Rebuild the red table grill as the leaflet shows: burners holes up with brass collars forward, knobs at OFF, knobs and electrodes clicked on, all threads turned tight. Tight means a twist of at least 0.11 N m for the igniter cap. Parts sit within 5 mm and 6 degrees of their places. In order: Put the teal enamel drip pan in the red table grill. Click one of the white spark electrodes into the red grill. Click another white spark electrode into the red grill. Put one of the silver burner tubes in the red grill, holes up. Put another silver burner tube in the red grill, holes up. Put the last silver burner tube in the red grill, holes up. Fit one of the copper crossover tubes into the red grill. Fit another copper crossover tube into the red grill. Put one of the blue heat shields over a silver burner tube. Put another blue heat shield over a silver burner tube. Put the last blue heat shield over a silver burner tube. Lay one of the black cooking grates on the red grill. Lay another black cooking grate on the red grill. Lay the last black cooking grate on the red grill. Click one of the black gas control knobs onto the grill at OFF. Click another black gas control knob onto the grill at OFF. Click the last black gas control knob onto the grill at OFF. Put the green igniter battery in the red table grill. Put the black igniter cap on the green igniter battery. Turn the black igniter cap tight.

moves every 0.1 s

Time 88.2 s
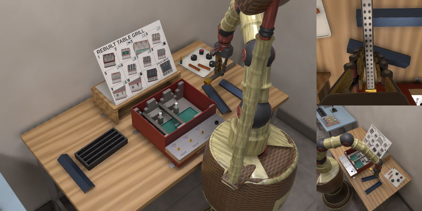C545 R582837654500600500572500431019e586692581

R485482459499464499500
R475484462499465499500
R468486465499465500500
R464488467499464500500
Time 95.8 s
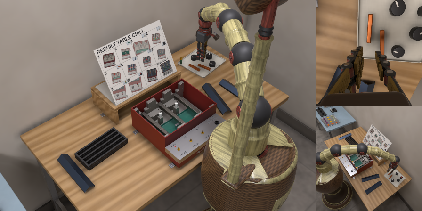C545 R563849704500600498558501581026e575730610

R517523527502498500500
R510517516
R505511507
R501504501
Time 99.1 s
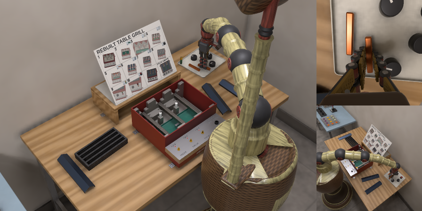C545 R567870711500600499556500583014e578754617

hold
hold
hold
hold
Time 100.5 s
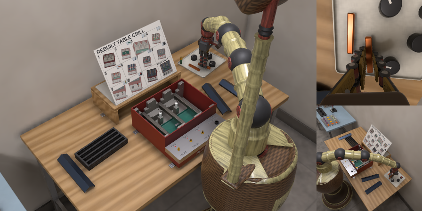C545 R567867711500600499556500583013e578751616

R487464474500491500500
R480461463500487500500
R477463456499485500500
R475467452499483500500
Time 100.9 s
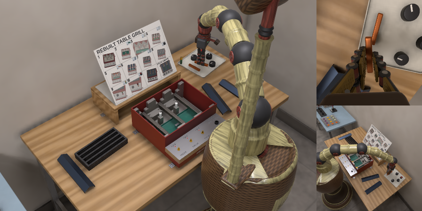C545 R560853697500600501541499591013e574727607

R474469452499481500500
R474471451499480500500
R474472451500479501500
R473474451501478501500
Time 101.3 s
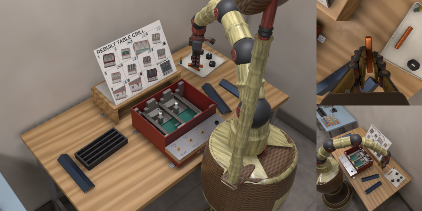C545 R549841677500600502513498599013e569707594

R473475450501478501500
R472477449502478501500
R472478449502478502500
R472480449502478502500
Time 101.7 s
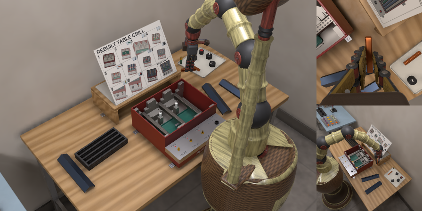C545 R537832656497600506481494598013e566692578

R471482449502479501500
R471486447503480501500
R470490447503480501500
R471497447503482501500
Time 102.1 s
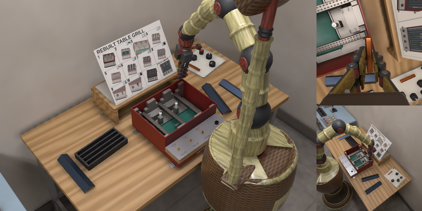C545 R525826634493599509454489588013e563682562

R473505450503484500500
R479516461502487500500
R485522474501490501500
R493521487500493501500
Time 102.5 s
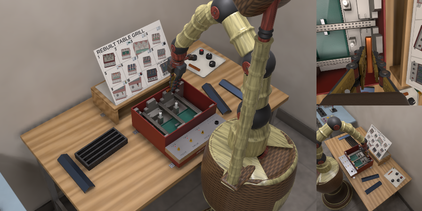C545 R516832617491599512437486577013e559682555

R498515495501496501500
R501507499
hold
hold
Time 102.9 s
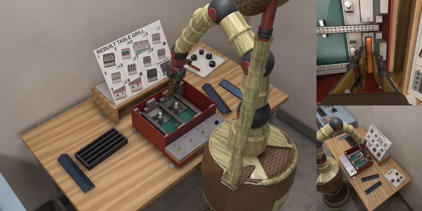C545 R515836616490599512435484574013e558683556

hold
hold
hold
R501499500
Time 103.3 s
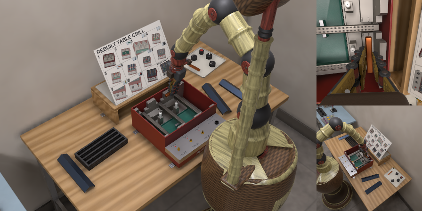C545 R515836616490599512435484574013e558684556

R501499501
hold
hold
hold
R500503500
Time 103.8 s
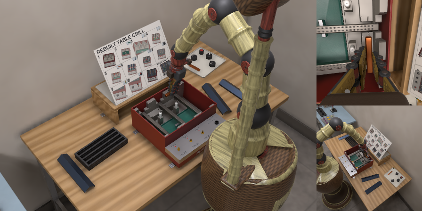C545 R515837617490599512435484574013e558684556

R500509500
R500518500
R500525500
R501528500
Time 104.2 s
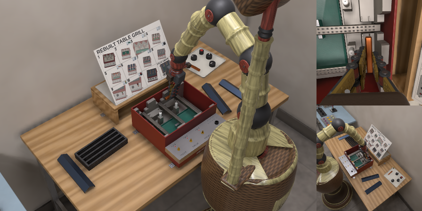C545 R515844617490599512435485574013e555688561

R501526499
R501521499
R501516499
R501510499
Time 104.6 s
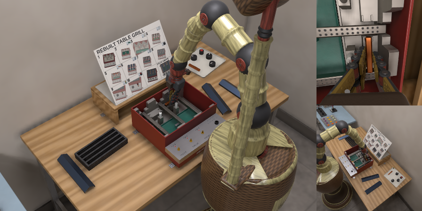C545 R515854617490599512435485574013e552695565

R501506499
hold
hold
hold
hold
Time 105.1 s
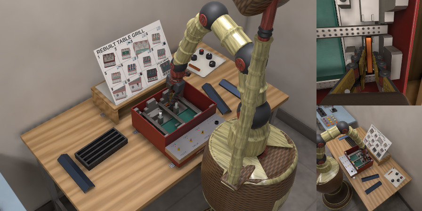C545 R515856617490599512435484574013e551696566

R501499499500500500510
R501499499500500500505
hold
hold
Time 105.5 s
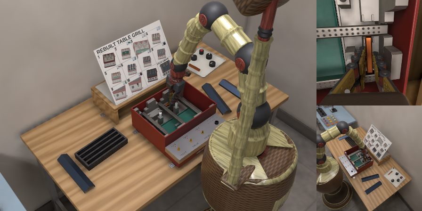C545 R515856617490599512435484574014e551696566

R501499499
hold
R501494499
R501486499
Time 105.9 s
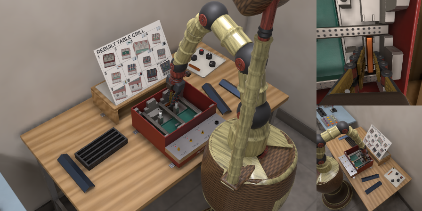C545 R515856617490599512435485574018e551696566

R500471500
R500456500
R503447505500503500505
R507448514499509501500
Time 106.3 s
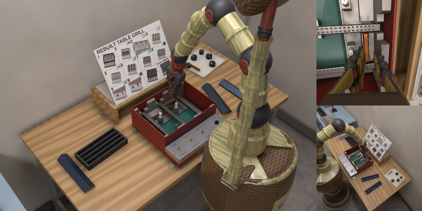C545 R516840618490599513436484575018e557686558

R512459529497515501500
R518475544496519501500
R523490554496521501500
R524500557496523501500
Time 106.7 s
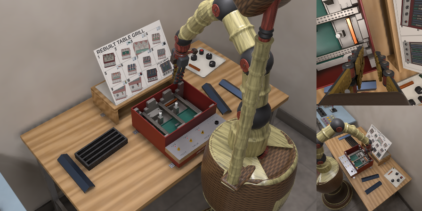C545 R522828634491599511458487590023e562684563

R524505555496524501500
R524509553497525500500
R523512552497526500500
R522514551497527500500
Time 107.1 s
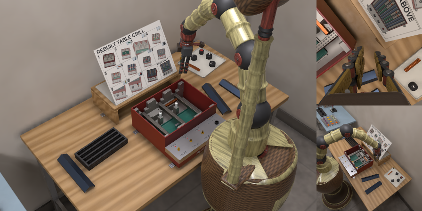C545 R532832658494600507492493599023e564694579

R521515551497527500500
R521517550498526499500
R522519550498525499500
R521520550498525499500
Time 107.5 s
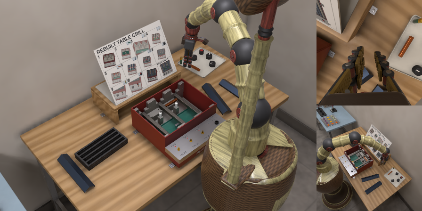C545 R540840680496600503530498595023e566709595

R521521550499524498500
R521523549499522498500
R519523544500519499500
R516521537500515499500
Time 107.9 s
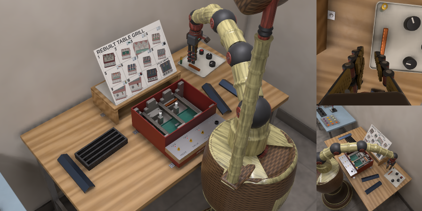C545 R549850701499600500559501580023e569732609

R511516526501510499500
R506511515501506499500
R503505506
hold
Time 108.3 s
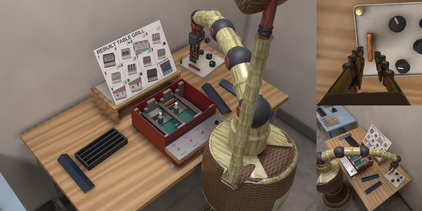C545 R552856709500600499567501574023e570745614

R500498499
hold
hold
hold
hold
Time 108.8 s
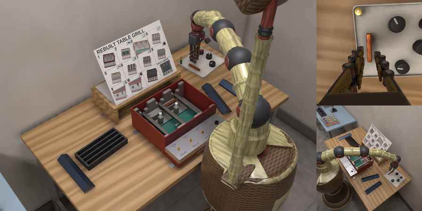C545 R552857710500600500567500574023e570745614

R500497497
hold
hold
hold
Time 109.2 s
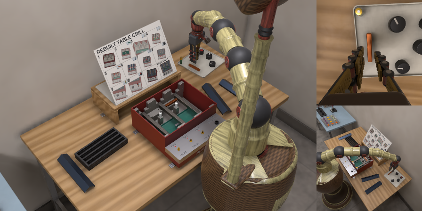C545 R552856709500600500567500574023e570745614

R500503498500500500504
R500508499
R501517499
R501522499
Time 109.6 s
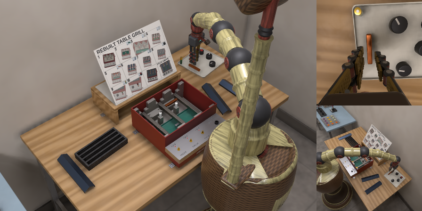C545 R552860710500600500567500574026e570748615

R501523498
R500517498
R500510498
R500506498
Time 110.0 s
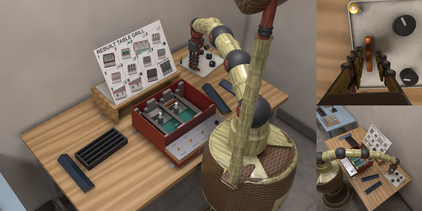C545 R552869710500600499567500574027e570755616

hold
hold
hold
R500498497500500500479
hold
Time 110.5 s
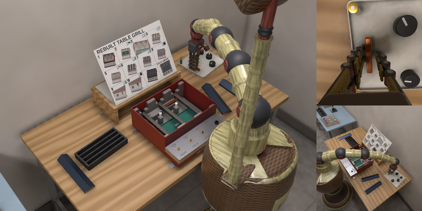C545 R552870710500600500567500574027e570755616

hold
hold
hold
hold
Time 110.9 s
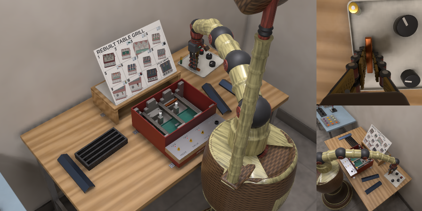C545 R552870710500600500567500574014e570755616

hold
hold
hold
hold
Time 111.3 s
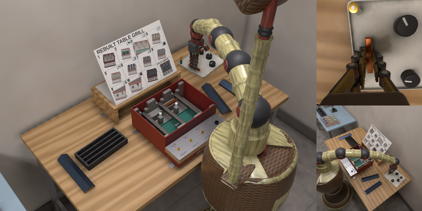C545 R552870710500600499567500574013e570755616

hold
hold
hold
hold
R501498497
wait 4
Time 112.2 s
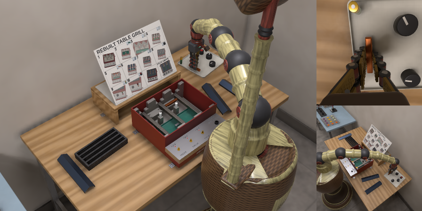C545 R552870709500600499567500574013e570755616

R500488498
R500477497500502500500
R498460492501506500500
R496450483500511500500
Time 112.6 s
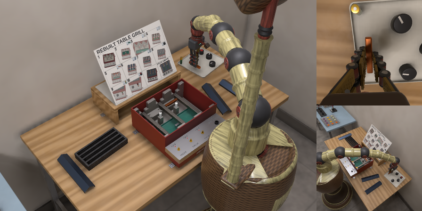C545 R552863708500600500570500571013e570747614

R492447473500515500500
R491452463499517500500
R489461454499519500500
R488466447499521500500
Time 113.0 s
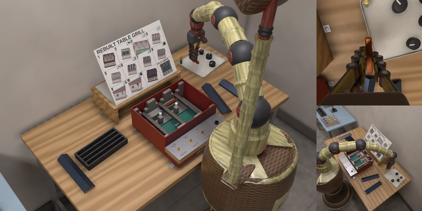C545 R549843695500600501585499553013e569721604

R487472442499522500500
R486476441499523501500
R484481440499524502500
R482484440500525502500
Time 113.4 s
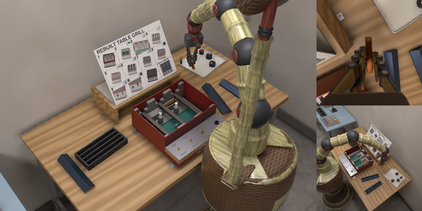C545 R543833670499600502598500522013e567700588

R479487441500525502500
R476489442500525503500
R472492443500525504500
R468494444501525504500
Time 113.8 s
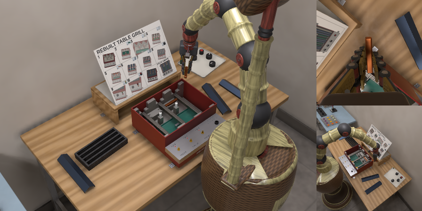C545 R533829646497600505599504485013e565688572

R465496446500524504500
R462498448500523504500
R459500450500523504500
R457501452500522505500
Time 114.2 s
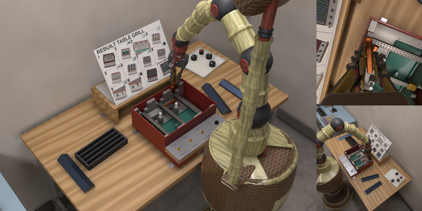C545 R518829625494599509588509453013e559682558

R456504453500520505500
R457507454500518505500
R462509459500515504500
R470511465500512504500
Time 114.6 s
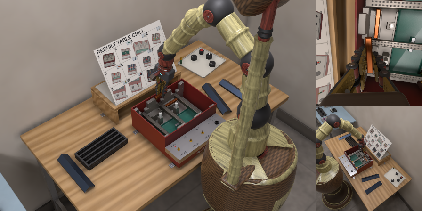C545 R500832606492599512571514431013e551682549

R481512476499508503500
R490510487499505502500
R497506495
hold
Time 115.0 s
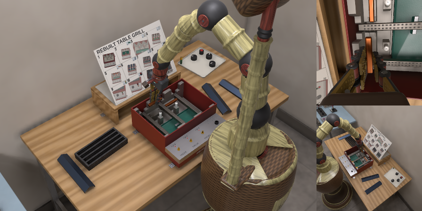C545 R494837599490599512565516425013e547684548

hold
R501498500
hold
hold
hold
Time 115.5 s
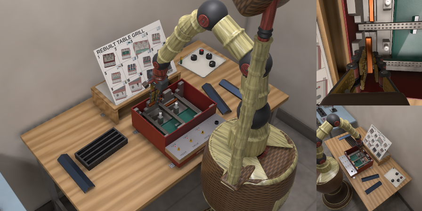C545 R494837599490599512565516426013e547684548

R502499502
hold
hold
hold
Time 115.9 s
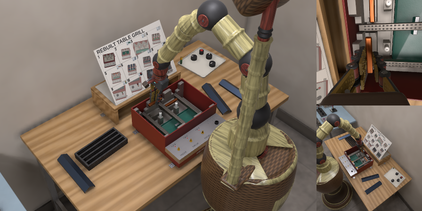C545 R494837599490599512565516426013e547684548

R502503500
R502509500
R502518501
R501525501
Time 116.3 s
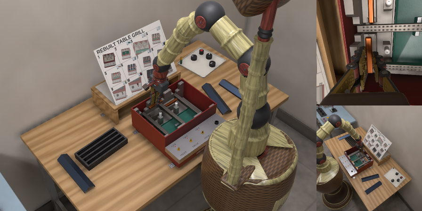C545 R495843600490599512565515426013e545686550

R501528500501500501500
R501526500
R502521499
R502516499
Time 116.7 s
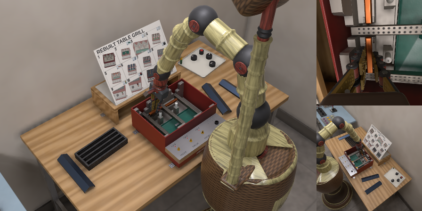C545 R495854600490599513565516426013e541693555

R501510500
R501506500
hold
hold
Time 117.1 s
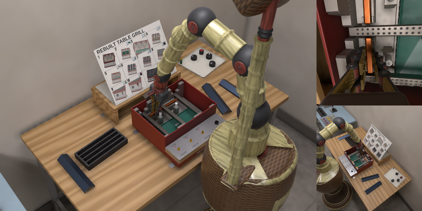C545 R495856600489599513565517426013e539696556

R502495499
R502489499
R501484500
R501484500
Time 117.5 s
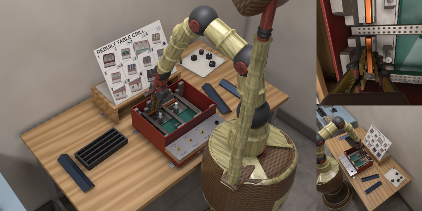C545 R495852600489599513565517426013e541693554

R502488499
R501493500
hold
hold
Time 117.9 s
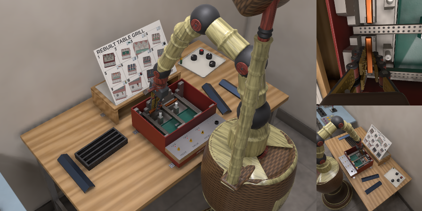C545 R495850600490599513565516426013e542692553

hold
hold
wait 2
R501499500
R501502500
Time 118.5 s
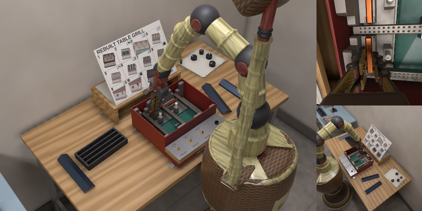C545 R495850600490599513565517426013e542692554

R501504499
R501505499
R501504500
R502504500499500500500
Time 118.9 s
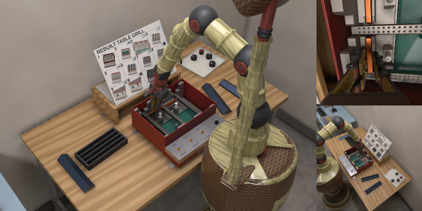C545 R494852599490599513565516426013e541693554

R502504500
R501504500
R501504500
R501504500
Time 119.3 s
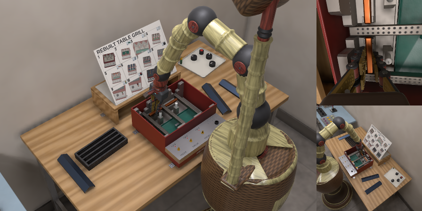C545 R495855599490599512565516426013e540695556

R501504500
hold
hold
R501498500
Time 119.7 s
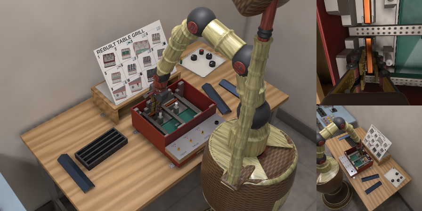C545 R494856600490599512565516426013e539696556

hold
hold
R502499500
R502499500500500500510
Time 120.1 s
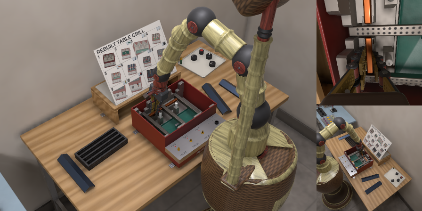C545 R494856600490599512565516426013e539696556

R501499500500500500505
hold
hold
R502497499
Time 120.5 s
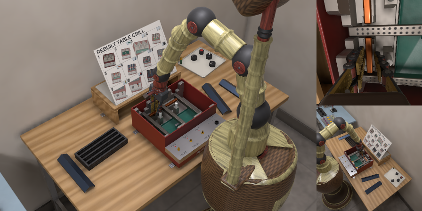C545 R494856600490599512565516426019e539696556

R502490499
R502480499
R501463500
R503449501500500500540
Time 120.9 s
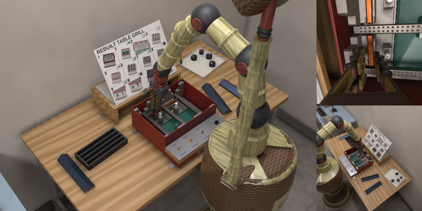C545 R495845599490599512565516426018e543690553

R512442506500500500540
R525445511499500500540
R539457519498500499540
R550471526498499498540
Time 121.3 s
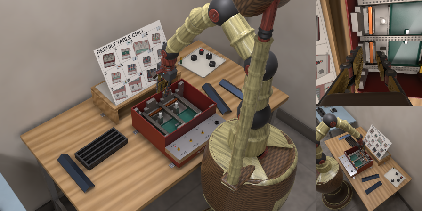C545 R506825605490599511565515426033e556678546

R556485529499493497540
R558493530500486496533
R559500529500480495500
R558504528500476495500
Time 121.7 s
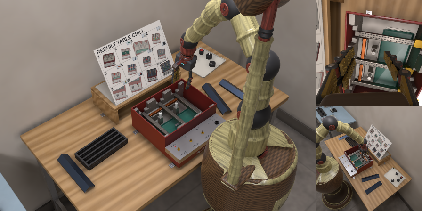C545 R530823618492599508580512442069e567675550

R556509527500474495500
R555512526500472495500
R553516525500471495500
R552519525500471495500
